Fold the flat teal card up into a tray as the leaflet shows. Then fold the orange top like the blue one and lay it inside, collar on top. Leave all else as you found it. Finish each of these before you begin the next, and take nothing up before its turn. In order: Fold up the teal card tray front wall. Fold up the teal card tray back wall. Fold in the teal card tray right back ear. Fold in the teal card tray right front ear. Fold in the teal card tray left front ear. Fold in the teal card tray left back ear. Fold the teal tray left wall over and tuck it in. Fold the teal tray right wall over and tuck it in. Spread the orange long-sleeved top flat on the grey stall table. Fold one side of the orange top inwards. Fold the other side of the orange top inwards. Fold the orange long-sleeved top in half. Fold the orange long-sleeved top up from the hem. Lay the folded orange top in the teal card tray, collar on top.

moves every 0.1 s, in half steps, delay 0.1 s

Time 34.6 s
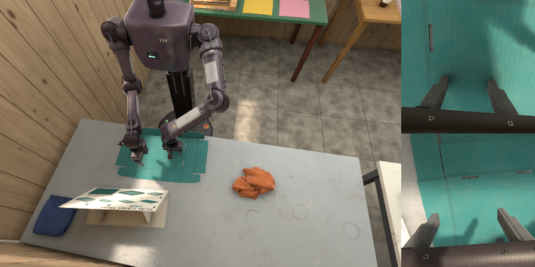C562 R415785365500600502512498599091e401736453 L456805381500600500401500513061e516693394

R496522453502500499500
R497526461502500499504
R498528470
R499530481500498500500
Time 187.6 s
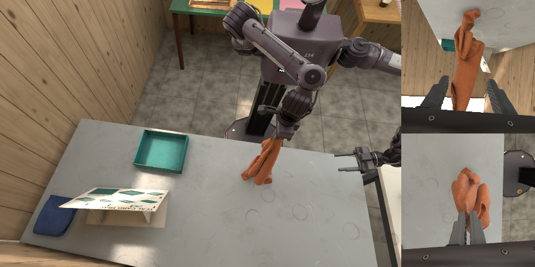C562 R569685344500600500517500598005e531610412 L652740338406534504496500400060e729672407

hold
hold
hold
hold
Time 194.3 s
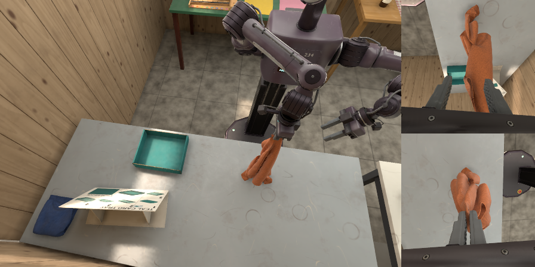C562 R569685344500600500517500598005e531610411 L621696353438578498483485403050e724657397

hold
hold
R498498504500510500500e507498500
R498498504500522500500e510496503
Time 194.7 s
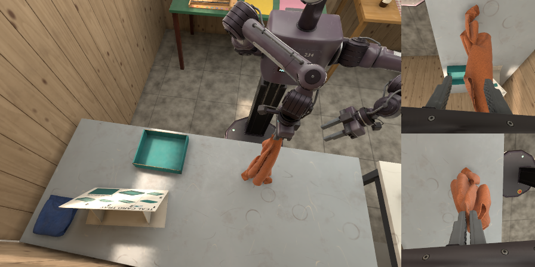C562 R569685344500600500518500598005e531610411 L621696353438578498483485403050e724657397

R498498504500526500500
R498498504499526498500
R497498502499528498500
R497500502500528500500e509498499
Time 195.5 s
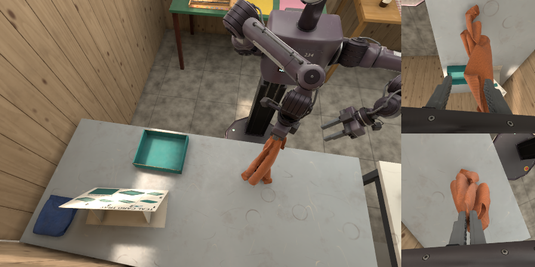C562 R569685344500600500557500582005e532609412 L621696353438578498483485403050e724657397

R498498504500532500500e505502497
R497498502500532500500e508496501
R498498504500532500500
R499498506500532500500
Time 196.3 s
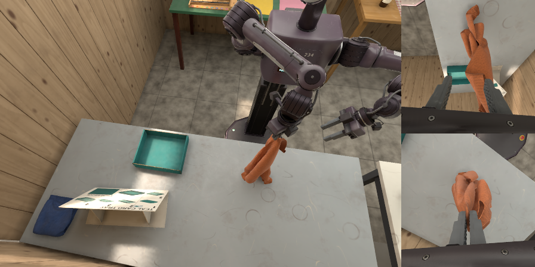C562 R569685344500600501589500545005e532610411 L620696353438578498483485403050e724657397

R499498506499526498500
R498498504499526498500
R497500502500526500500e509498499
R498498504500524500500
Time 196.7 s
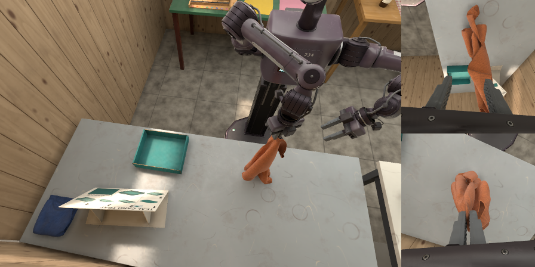C562 R569685344500600500597500526005e531610411 L620696353438578498483485403050e724657397

R501498504500514500500e510496500
hold
R498498504
hold
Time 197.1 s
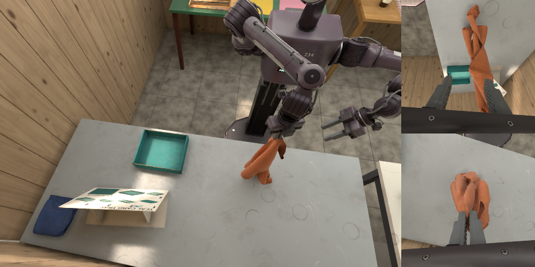C562 R569685344500600500598500517005e532609412 L621696353438578498483485403050e724657397

hold
hold
R497498502
hold
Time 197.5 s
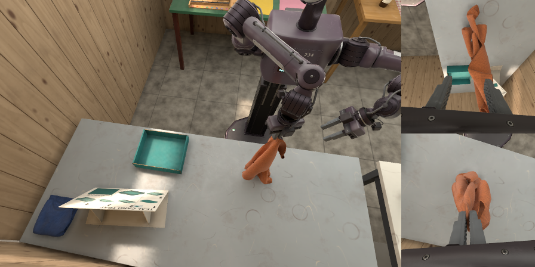C562 R569685344500600500598500518005e532609413 L620696353438578498483485403050e724657397

hold
hold
hold
hold
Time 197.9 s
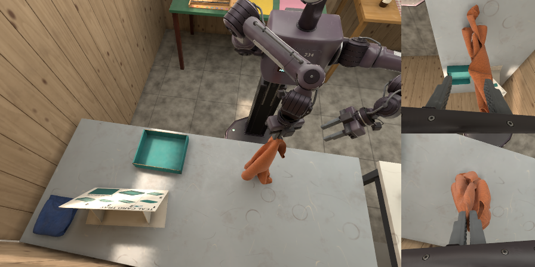C562 R569685344500600500598500518005e532609412 L621696353438578498483485403050e724657397

hold
hold
R498498504
hold
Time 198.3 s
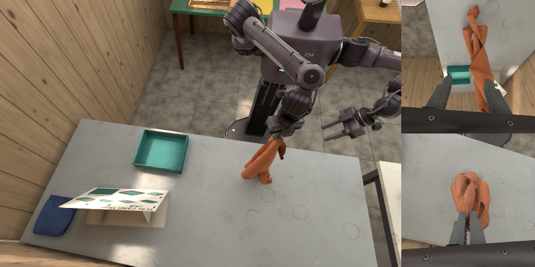C562 R569685344500600500598500518005e532609412 L621696353438578498483485403050e724657397

hold
hold
hold
hold
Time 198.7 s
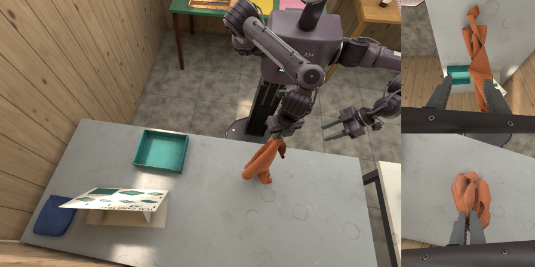C562 R569685344500600500598500518005e532609413 L621696353438578498483485403050e724657397

hold
hold
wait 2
R498498504500490500500 L492502503502500503500
R498498504500480500500 L485508503504502509500
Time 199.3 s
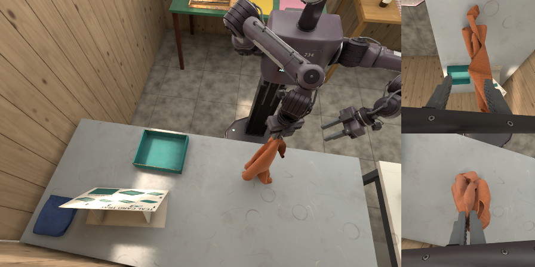C562 R569685344500600501598500519005e532609413 L620696353437578499483485403050e724657397

R498498504500476500500 L482510503505502511500
R498500504500474500500 L483508500506500513497
R498500504498474501500 L481508501505500514500
R498498504498472501500 L481510501505502514500
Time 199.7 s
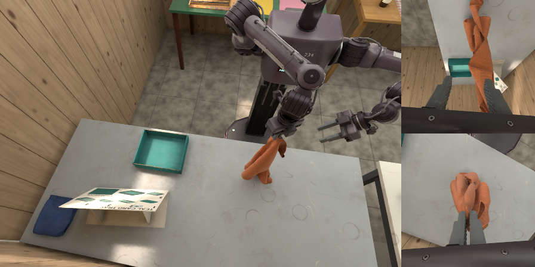C562 R569685344500600501593500537005e533608413 L617699352431572503484488402050e724659397

R498498504499470498500 L480510502505502514500
R500498503499470498500 L480510502505500514500
R497498502500470500500 L480512502506500513500
R498498504500468500500 L478512501508500514500
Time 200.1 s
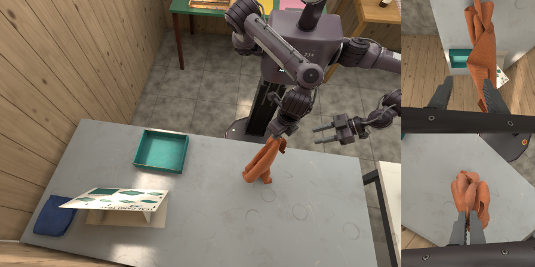C562 R569685344500600500582500557005e533607414 L613701352424564506484490402047e725662398

R500498503500466500500 L478510501506502515500
R498498504500466500500 L480510502506502515497
R498498504500468500500e504504495 L480510502506500515500
R498498504500468500500 L478512501506500515496
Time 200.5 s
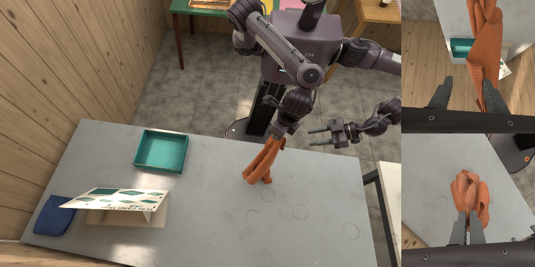C562 R569685344500600500565500576005e535606415 L608704352417555510484494402047e724665397

R497498502500468500500 L480510499506502515500
R497498502500470500500e503504493 L481510501506502515500
R498500504499472498500 L482510503505500514500
R498500504499472498500e500506493 L481510501505500511500
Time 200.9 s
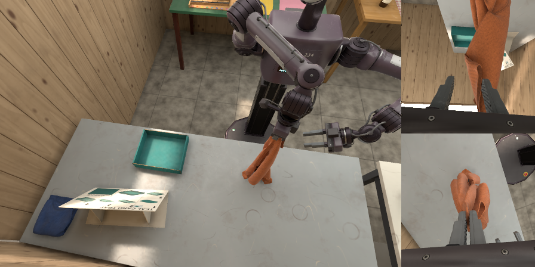C562 R569685344500600500545500589005e535606415 L604707351411544514483497401043e724668395

R498498504500472500500e502508489 L483508500505500511500e491506487
R500498503500474500500 L484508502505500514497
R500498503500474500500 L484508502505500514500
R498498504500476500500 L487508502504500509500
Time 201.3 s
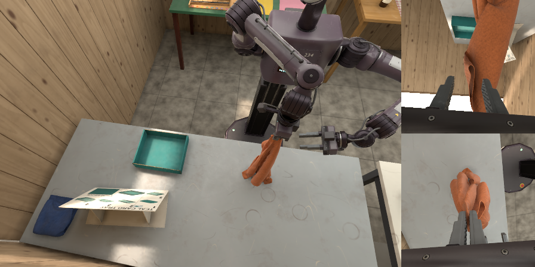C562 R569685344500600500526500597005e534607414 L601709351407535515483499401043e723670394

R498498504500486500500 L492504503502500506500
hold
hold
hold
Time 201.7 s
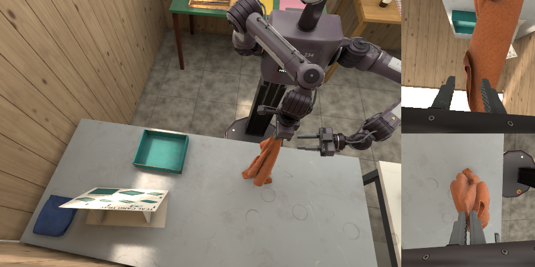C562 R569685344500600501517499599005e534607415 L599710351406531516483500401040e722671393

hold
hold
hold
hold
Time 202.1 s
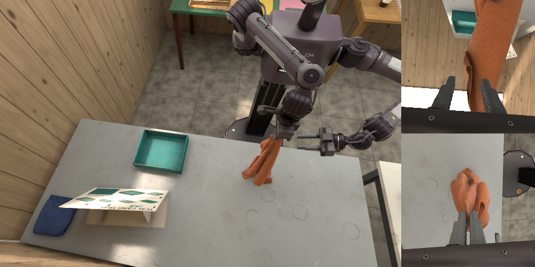C562 R569685344500600501517499599005e534607415 L599710351406531516483500401040e722671393

hold
hold
hold
hold
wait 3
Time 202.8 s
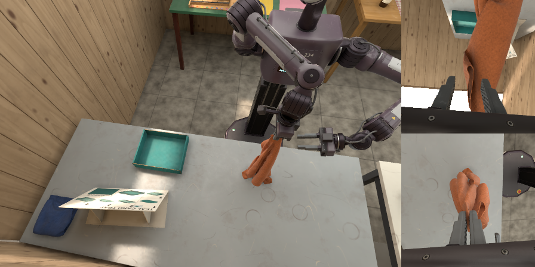C562 R569685344500600501517499598005e534607415 L599710351406531516483500401040e722671393

hold
hold
hold
hold
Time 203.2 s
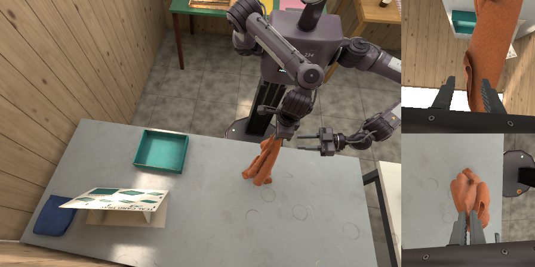C562 R569685344500600501517499598005e534607415 L599710351406531516483500401040e722671393

hold
hold
hold
hold
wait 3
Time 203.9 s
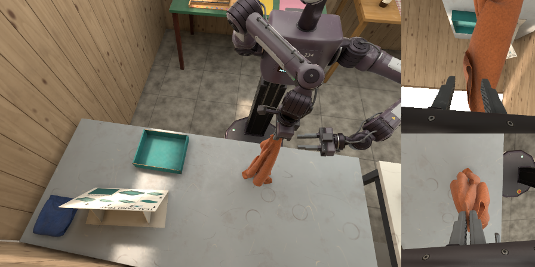C562 R569685344500600501517499598005e534607415 L599710351406531516483500401040e722671393

hold
hold
hold
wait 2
L485500503499502496497
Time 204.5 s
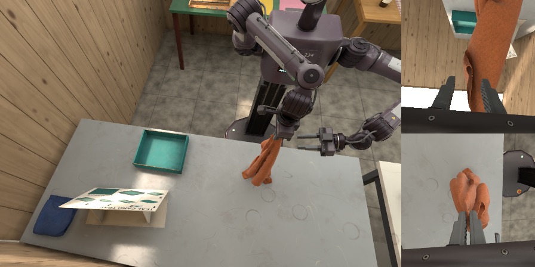C562 R569685344500600501517499598005e534607415 L599710351406531516483500401040e722671393

L472502505499504491494
L466504504499504491500
L466504504499502491491
L466508507497502490500
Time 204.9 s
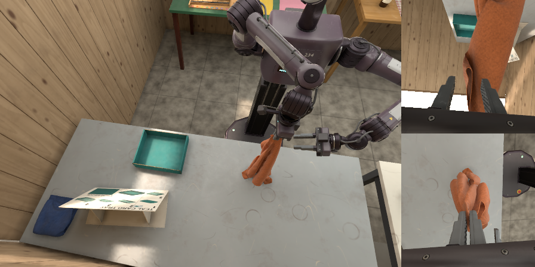C562 R569685344500600501517499599005e534607415 L595711351408535518481500402035e719671389

L465508510497504490500
L466510512497502490500
L465510510497502492500
L468510510
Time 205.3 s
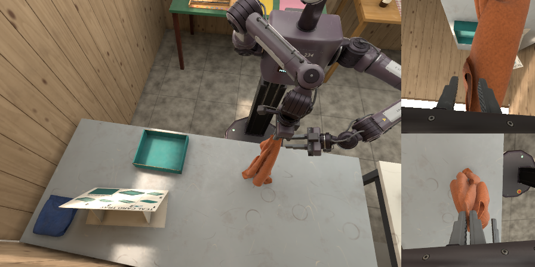C562 R569685344500600501517499598005e534607415 L587713352411542519479500402031e713670382

L470512509500500500497e477500477
L473512510500500500497e478500483
L477512509499500498497
L486508508
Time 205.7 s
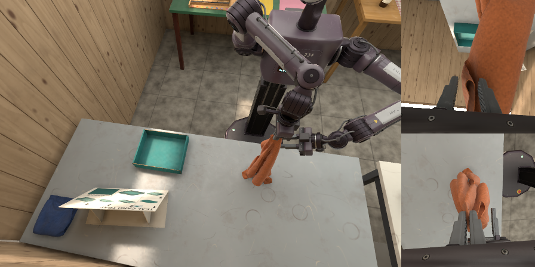C562 R568685344500600501517499598005e534606415 L581716354412544520478500402031e708671378

hold
hold
hold
hold
hold
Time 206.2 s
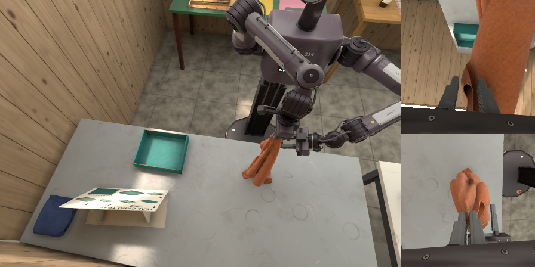C562 R569685344500600501517499598005e534606415 L579717354412544520478500402028e707671377

hold
hold
hold
L500498503500500500472
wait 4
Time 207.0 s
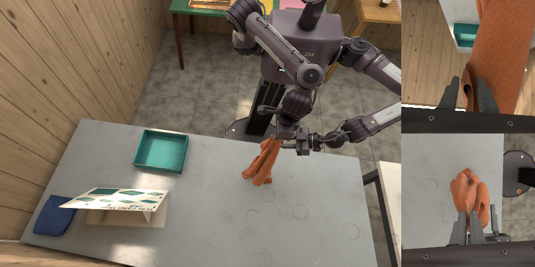C562 R569685344500600501517499598005e534606415 L579717354412544520478500402021e707671377

hold
hold
L498500504
hold
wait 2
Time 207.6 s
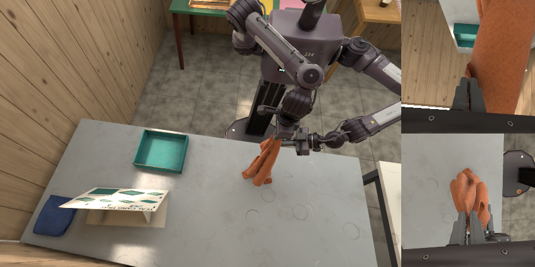C562 R569685344500600501517499598005e534606415 L579717354412544520478500402003e707671377

L518492494499498491500
L538484488496498481500
L546480485494500477500
L544482486495500476500
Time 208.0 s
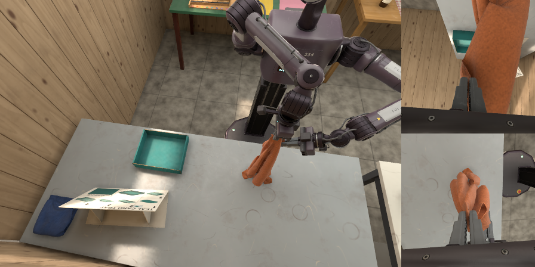C562 R568685344500600501517499598005e534606415 L585715352416552518479500402003e709668378

L543482484494500475500
L538480485494500475500
L536478485496500473500
L533476484495498472500
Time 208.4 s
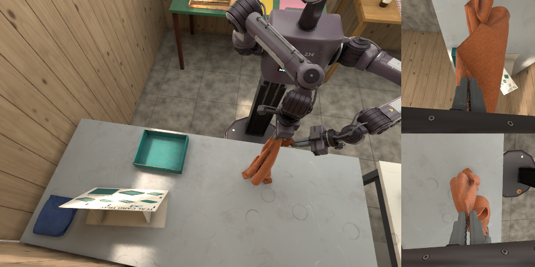C562 R569685344500600501517499598005e534606415 L594711348428567515479500402003e710661379

L533472484494498470500e477448492
L533470484494498470500
L531468485494498470500
L528468485494498470500
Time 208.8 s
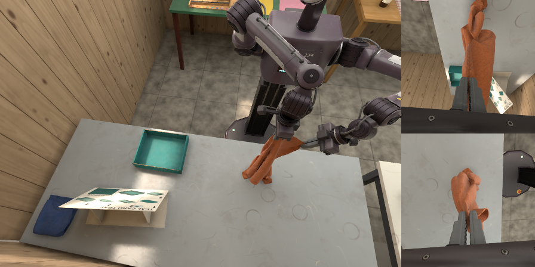C562 R569685344500600501517499599005e534607415 L602705344444582511481500402003e706651378

L526468484494498470500
L524468488494498470500e452440495
L520468491495498472500e448430503
L517468490495500472500e443428506
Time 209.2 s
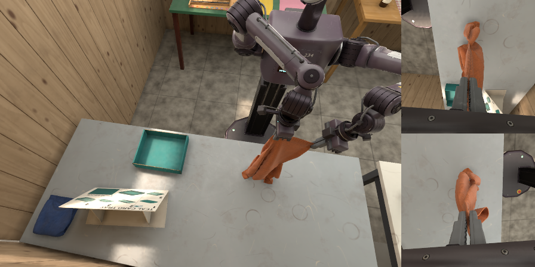C562 R569685344500600501517499599005e534607415 L608698340463593506483500402003e698639377

L516468491495500472500e438432510
L514468492496500473500e439436514
L514470492495500476500e437442518
L513470494495500476500e435446522
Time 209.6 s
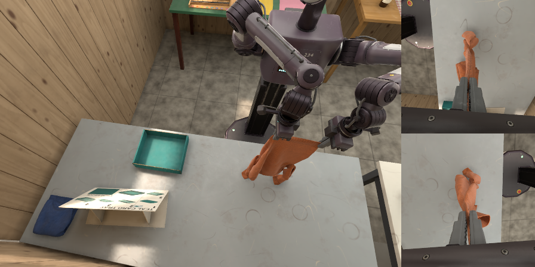C562 R568685344500600501517499598005e534607415 L612691337483598503483500402003e686624380

L511470495495498476500e431450524
L507472495495500479500e434456525
L504484499495500486500e456474514
hold
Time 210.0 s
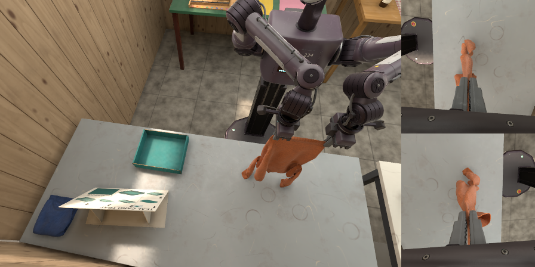C562 R568685344500600501517499599005e534607415 L614685336499600500483500402003e673612386

hold
hold
hold
hold
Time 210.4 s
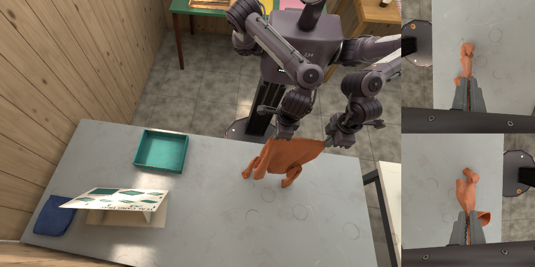C562 R569685344500600501517499599005e534607415 L614685336500600499483499401003e672611387

hold
hold
hold
hold
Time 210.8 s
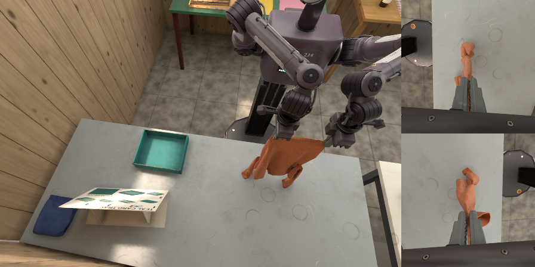C562 R568685344500600501517499599005e534607415 L614685336500600499483499401003e672611387

hold
hold
hold
hold
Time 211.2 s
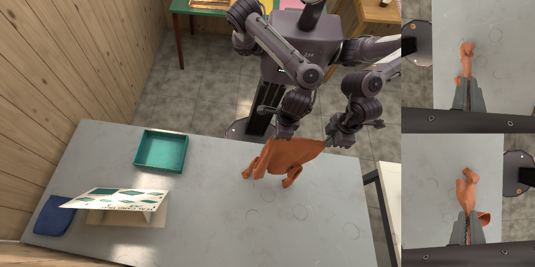C562 R568685344500600501517499599005e534607415 L614685336500600499483499401003e672611387

hold
hold
hold
hold
